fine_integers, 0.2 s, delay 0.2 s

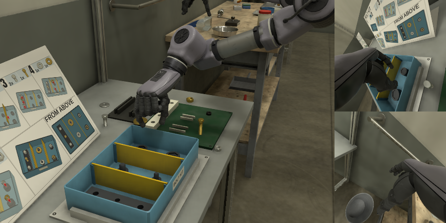R 390 -270 242, 0 0 -100, 100 0 0, 96, tips 15 -12 123, 26 105 124, 5 106 125, -16 106 122, -40 102 103. L 247 508 101, -11 19 -98, -60 -79 -8, 22, tips 15 -22 124, 23 -73 126, 5 -43 74, -11 -40 66, -27 -38 59. Base. Camera -91 1225 513, 35 -83 -44, -92 -38 0
39038,-27031,24236,22243,22156,11,9600,1503,-1205,12307,2592,10542,12444,500,10633,12532,-1610,10618,12174,-3972,10202,10318,24651,50780,10053,-28349,9416,2535,2154,1494,-2157,12425,2280,-7287,12566,500,-4336,7406,-1129,-4000,6639,-2704,-3753,5903,0,0,0

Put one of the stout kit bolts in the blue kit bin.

39037,-27029,24235,22242,22156,16,9600,1499,-1201,12307,2591,10539,12445,500,10631,12533,-1610,10615,12175,-3972,10200,10320,25477,47048,9790,-26394,13785,2315,1785,1534,-2461,12376,2238,-6704,12456,500,-4336,7506,-1129,-4000,6539,-2757,-3753,5891,2,7,-1
